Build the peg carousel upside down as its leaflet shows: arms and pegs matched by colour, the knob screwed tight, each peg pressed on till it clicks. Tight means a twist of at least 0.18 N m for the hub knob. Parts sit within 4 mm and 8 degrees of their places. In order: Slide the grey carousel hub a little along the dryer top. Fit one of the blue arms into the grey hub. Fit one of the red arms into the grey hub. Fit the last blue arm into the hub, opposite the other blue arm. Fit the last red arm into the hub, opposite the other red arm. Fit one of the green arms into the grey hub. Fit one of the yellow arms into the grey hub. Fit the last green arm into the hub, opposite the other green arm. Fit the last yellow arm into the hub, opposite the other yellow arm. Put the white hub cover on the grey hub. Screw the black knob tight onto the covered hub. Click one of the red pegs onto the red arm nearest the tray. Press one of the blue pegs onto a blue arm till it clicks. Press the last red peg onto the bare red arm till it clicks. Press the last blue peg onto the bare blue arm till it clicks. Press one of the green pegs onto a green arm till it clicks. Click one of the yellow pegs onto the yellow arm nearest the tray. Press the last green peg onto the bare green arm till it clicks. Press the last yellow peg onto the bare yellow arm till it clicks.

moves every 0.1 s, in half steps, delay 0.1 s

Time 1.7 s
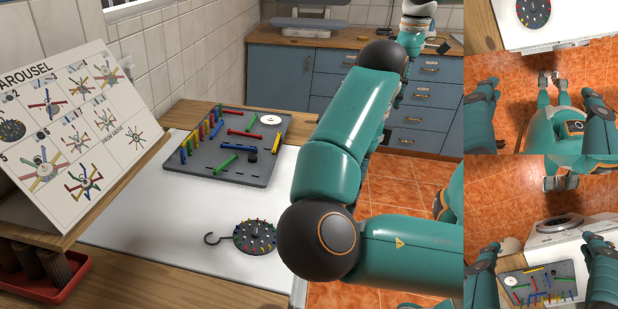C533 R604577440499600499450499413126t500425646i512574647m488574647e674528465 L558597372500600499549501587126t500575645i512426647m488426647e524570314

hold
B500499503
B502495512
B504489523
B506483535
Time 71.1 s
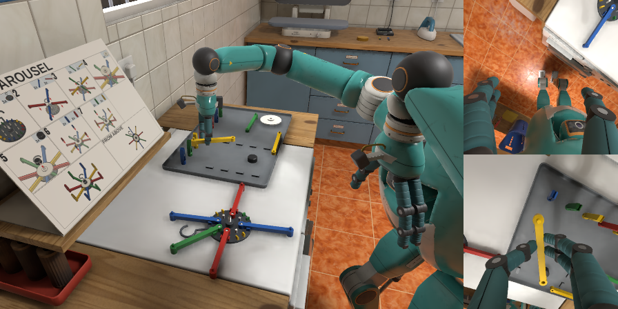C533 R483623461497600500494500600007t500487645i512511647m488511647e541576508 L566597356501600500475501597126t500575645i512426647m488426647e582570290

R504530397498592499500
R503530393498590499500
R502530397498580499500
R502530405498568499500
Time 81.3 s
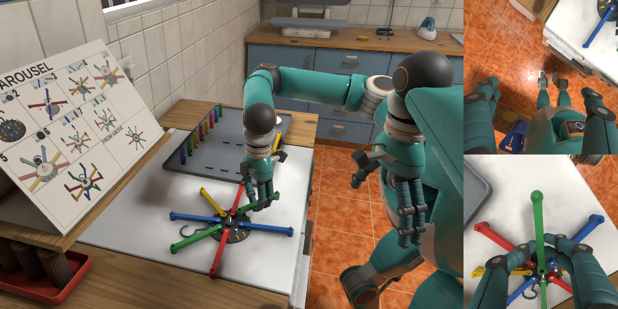C533 R516638408502600497550497414007t500487645i512511646m488511646e528583482 L566597356501600500475500597126t500575645i512426647m488426647e582570290

R501518498
R500516500
R500514500e500498500
R500514500
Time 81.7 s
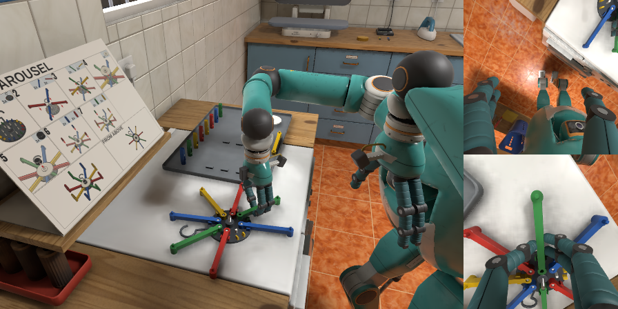C533 R516642407503600495549494413007t500487645i512511646m488511646e528585483 L566597356501600500475501597126t500575645i512426647m488426647e582570290

R500512500
hold
hold
hold
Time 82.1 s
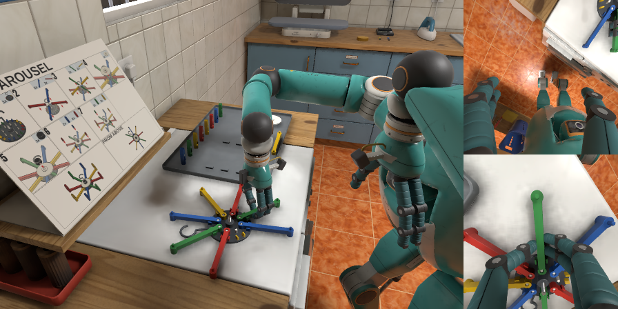C533 R516644407503600495549494413007t500487645i512511646m488511646e528585483 L566597356501600500475501597126t500575645i512426647m488426647e582570290

Rt500507497i500494498m500494498
R500498500t500501500i500499500m500499500
Rt500499500i500502500m500502500
R501492502500498500500t500497500i500503500m500503500
R503470511500492500500t500496499i500504499m500504499
R507448527500482500500
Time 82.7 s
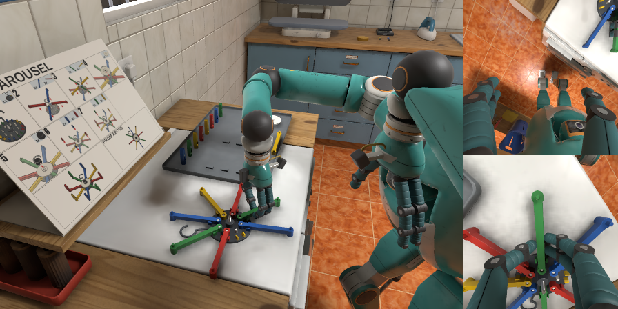C533 R516642408503600495551494414012t500485645i512513647m488514646e528585483 L566597356501600500475501597126t500575645i512426647m488426647e581570290

R515454556500454500500t500498500i500504500m500503500
R522476583502426501500
R524490590502412501500t500499501m500502501
R522496583502408501500
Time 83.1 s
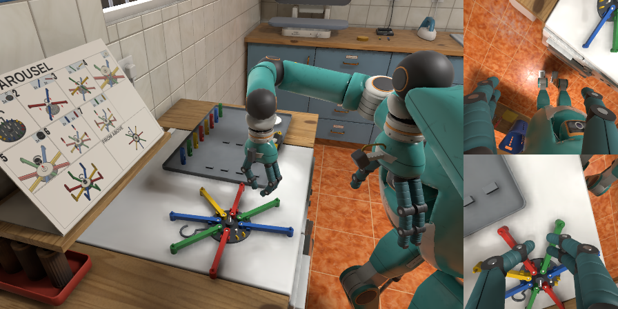C533 R520634422504600497581495442018t500482645i512517646m488517646e532581494 L566597356501600500475500597126t500575645i512426647m488426647e582570290

R520498574500408500500
R520498570500408500500
R520500568500408500500e540488555
R518500568500408500500e547482553
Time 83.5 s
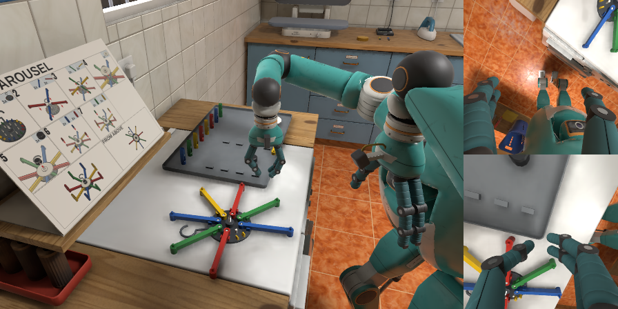C533 R525634438504600499600496508019t500481646i512518646m488518647e541580509 L566597356501600500475500597126t500575645i512426647m488426647e582570290

R519498566500408500500
R519498566500406500500
R517498565501406498500
R517500563501408498500
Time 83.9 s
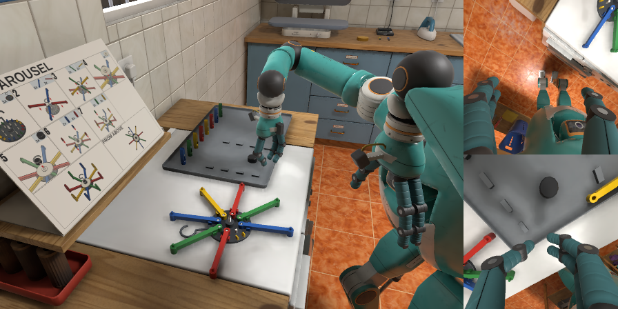C533 R529633453503600501571497570019t500481646i512518646m488518647e552576521 L566597356501600500475500597126t500575645i512426647m488426647e581570290

R519500564501408498500
R519498564499408498500
R519498566499408498500
R519498566499408498500
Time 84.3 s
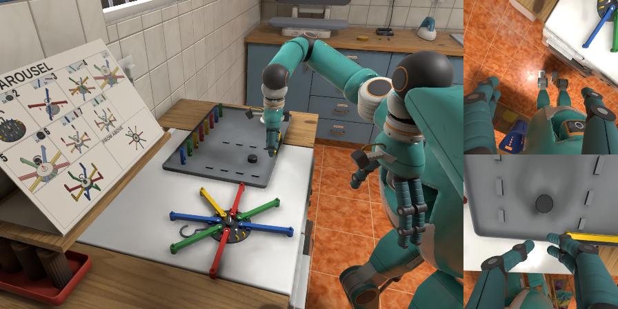C533 R533633467503600502509498600019t500481646i512518646m488518647e566572530 L566597356501600500475500597126t500575645i512426647m488426647e581570290

R518498568501406496500
R520498570501406496500
R521498572499408496500e581472515
R524498577499408496500e584478511
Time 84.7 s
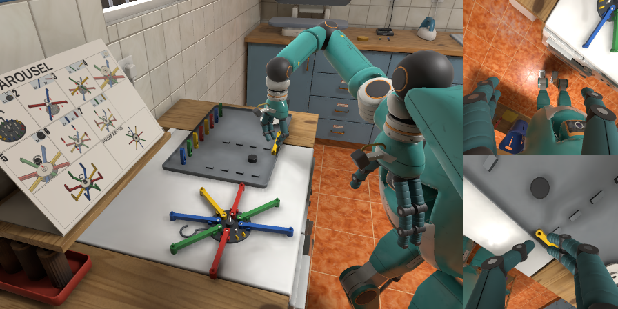C533 R538633483502600503443499582019t500481646i512518646m488518647e583563534 L566597356501600500475500597126t500575645i512426647m488426647e581570290

R523500581501412498500e586478506
R523504581501418498500e579480500
R519510566501438498500e559488498
R513516543501462498500
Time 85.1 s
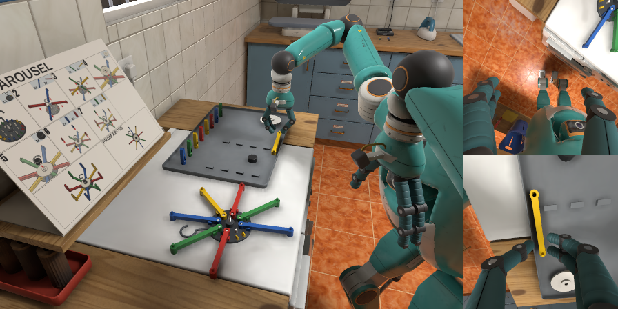C533 R543633500501600504406500533019t500481646i512518646m488518647e602559536 L566597356501600500475500597126t500575645i512426647m488426647e582570290

R506512523502482499500
hold
hold
R501500498500500500500
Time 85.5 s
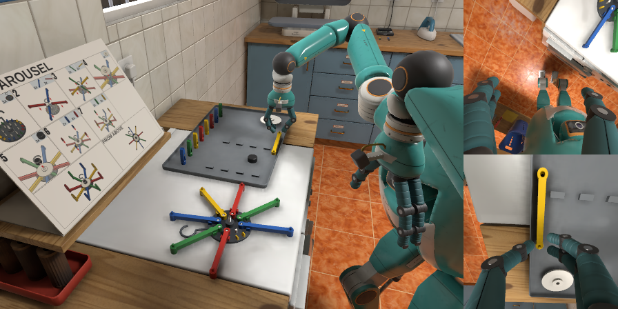C533 R544635504501600505402500521019t500481646i512518646m488518647e607558536 L566597356501600500475501597126t500575645i512426647m488426647e582570290

hold
hold
R500512494500490500500
R499524489498482499500
R498524491
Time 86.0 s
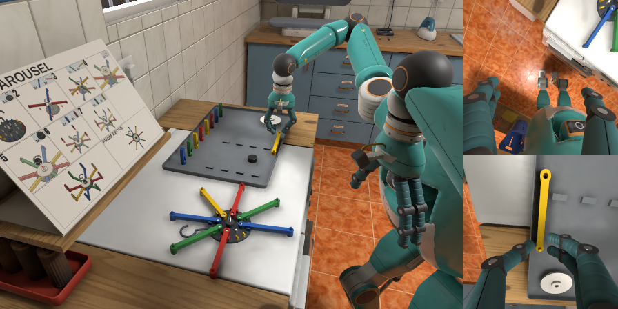C533 R544637503501600505401500516019t500481646i512518646m488518647e606558536 L566597356501600500475501597126t500575645i512426647m488426647e582570290

R499516498500496500500
R492506500
R483502501
R479500502
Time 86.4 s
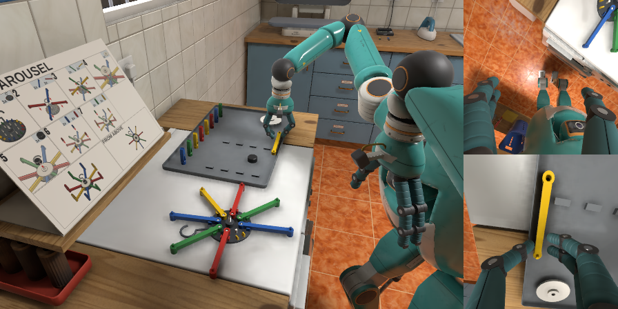C533 R543640503501600505401500513019t500481646i512518646m488518647e604558536 L566597356501600500475501597126t500575645i512426647m488426647e581570290

R480500503
R480500503
R482500503
R496500501
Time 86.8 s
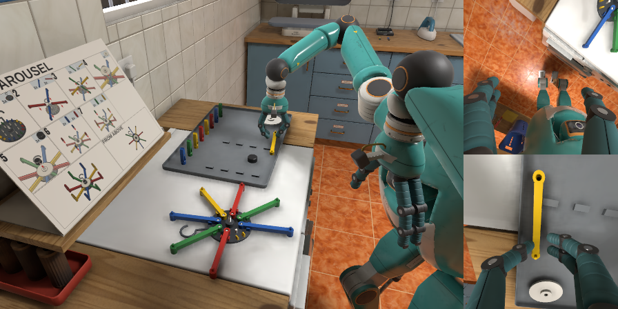C533 R538640503501600505401500513019t500481646i512518646m488518647e600559536 L566597356501600500475501597126t500575645i512426647m488426647e582570290

R509500498
R513506499
R508512500
R502514501
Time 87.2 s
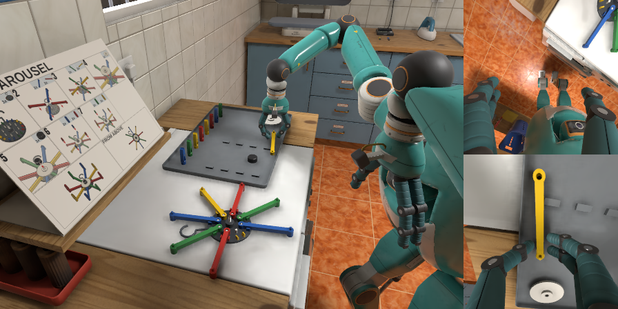C533 R540641503501600505401500513019t500481646i512518646m488518647e600559536 L566597356501600500475501597126t500575645i512426647m488426647e582570290

R498512499
hold
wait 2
Rt500505500i500495500m500495500
hold
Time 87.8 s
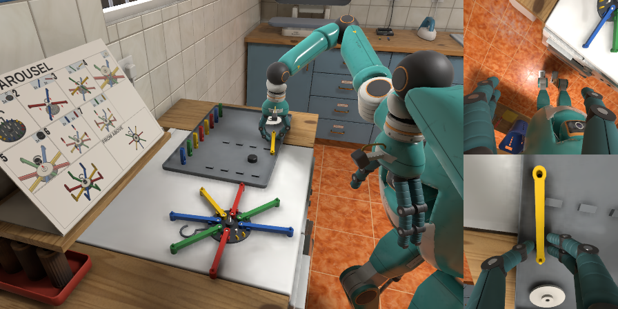C533 R540642503501600505401500513019t500481646i512518646m488518647e599559536 L566597356501600500475501597126t500575645i512426647m488426647e581570290

Rt500505500i500495500m500495500
Rt500505500i500495500m500495500
Rt500506497i500496498m500495498
Rt500513494i500490496m500490496
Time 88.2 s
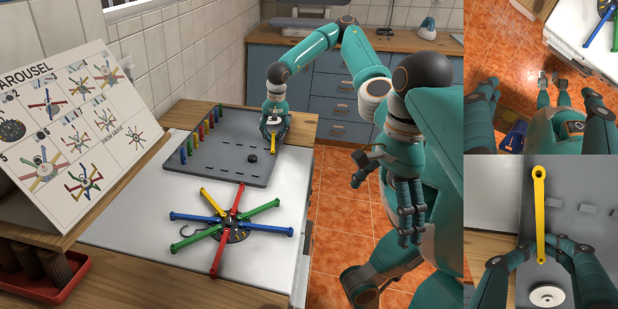C533 R540642503501600505401500513010t500486646i512513647m488513647e599559536 L566597356501600500475501597126t500575645i512426647m488426647e581570290

Rt500517491i500487494m500487494
Rt500515493i500489495m500489495
Ri500488495m500488495
Rt500515493
